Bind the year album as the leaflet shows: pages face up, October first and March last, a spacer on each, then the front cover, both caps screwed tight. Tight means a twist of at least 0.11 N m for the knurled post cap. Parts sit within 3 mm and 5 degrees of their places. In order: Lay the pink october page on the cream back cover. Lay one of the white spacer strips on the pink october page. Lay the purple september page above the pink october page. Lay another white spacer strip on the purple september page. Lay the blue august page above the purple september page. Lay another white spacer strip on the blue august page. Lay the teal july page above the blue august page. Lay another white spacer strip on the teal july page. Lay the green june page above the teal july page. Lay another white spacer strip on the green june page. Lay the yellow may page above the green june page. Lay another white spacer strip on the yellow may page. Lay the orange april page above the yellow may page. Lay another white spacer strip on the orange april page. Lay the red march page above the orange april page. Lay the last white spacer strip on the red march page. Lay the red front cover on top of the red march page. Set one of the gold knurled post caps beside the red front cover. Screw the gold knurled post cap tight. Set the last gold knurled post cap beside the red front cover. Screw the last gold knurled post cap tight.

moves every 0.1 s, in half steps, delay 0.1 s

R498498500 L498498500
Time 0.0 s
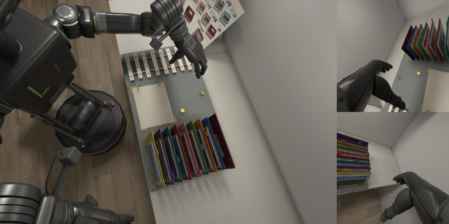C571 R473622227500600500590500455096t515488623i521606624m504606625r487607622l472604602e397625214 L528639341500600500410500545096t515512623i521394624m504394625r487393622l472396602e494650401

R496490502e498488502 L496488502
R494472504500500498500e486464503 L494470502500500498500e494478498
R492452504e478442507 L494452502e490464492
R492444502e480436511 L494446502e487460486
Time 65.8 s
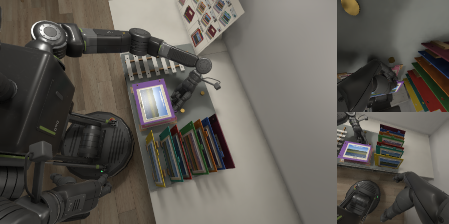C571 R454623245459588526589544491096t515488623i523606624m506606625r490540566l478539560e428603167 L523681315442493418512401500000t515458624i523447625m506445625r490457555l478458551e480658384

L498498504482500495500t503484493
L498498504482500497500
L498496504486500497500i499506497e496504504
L496498504490500498500
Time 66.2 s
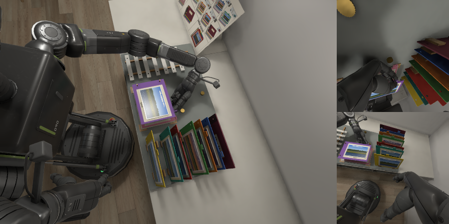C571 R454623245459588526589544491096t515488623i523606624m506606625r490540566l478539560e428603167 L523681315442485420509401512000t515458624i523447625m505446624r490457555l478458551e479661384

L498498504494500498500t502489496i499504498m500508496
Lt502487496m500509496
Lt502485494i499506498m500509495
Lt502483494i499507498m500510495
hold
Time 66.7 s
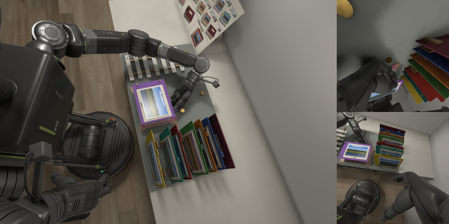C571 R454623245459588526589544491096t515488623i523606624m506606625r490540566l478539560e428603167 L523681316442483420508401514000t515458624i524446625m505446624r490457555l478458551e479661385

hold
Lt501492497i499503499m500505498
L498500502t500500499i500500499m499500500
Lt500501500i500499500m500499500
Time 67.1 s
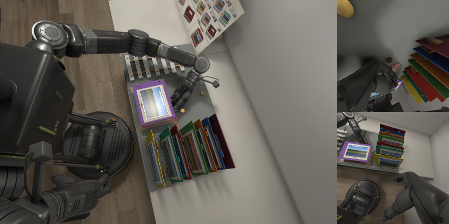C571 R454623245459588526589544491096t515488623i523606624m506606625r490540566l478539560e428603167 L523681316442483420509401514000t515459624i524446625m506445625r490457555l478458551e479661385

Lt500501500i500498500m500499500
L498498502502500498500t500501499i500497500m500498499
L498498500508500498500t500502499i500497500m500498499
L498496500518500495500t500506500i500496500m500495500r500502504l500501503
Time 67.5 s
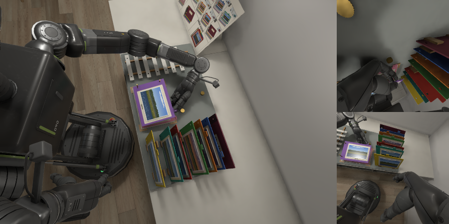C571 R454623245459588526589544491096t515488623i523606624m506606625r490540566l478539560e428603167 L523681316442485420508401513003t515461624i524444625m506442624r490457555l478458551e479660385

L498496498524500493500i500496501m500494501r500501503
L498496498532498491500m500494501r500502506l501502506
L498494496536498491500i500499500m500498500r500501504l500501503
L498496496538498489500m500501500l500500503
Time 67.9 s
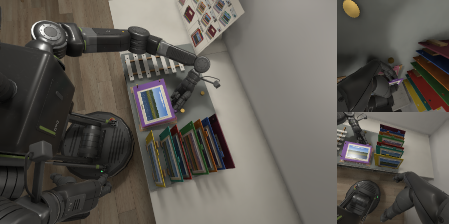C571 R454623245459588526589544491096t515488623i523606624m506606625r490540566l478539560e428603167 L523682315442503418503400494014t515467624i524439626m506436625r490459561l478460556e480656387

L498498494538498489500m500503500r500500502l500500502
L496500494537498485500m500503500r500500502
L496502494535498483500r500500502l501500501
L494506496533500479500r500500502l501500501
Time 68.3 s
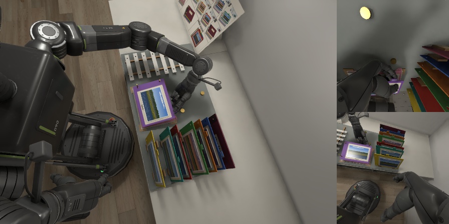C571 R454623245459588526589544491096t515488623i523606624m506606625r490540566l478539560e428603167 L523683314445529422494405469013t515467624i524440625m506438625r490459564l478460558e482651387

L494508496531500479500r500500502
L496508496529500479500e508476500
L498506496527500481500l500501501
L500504498523500483500
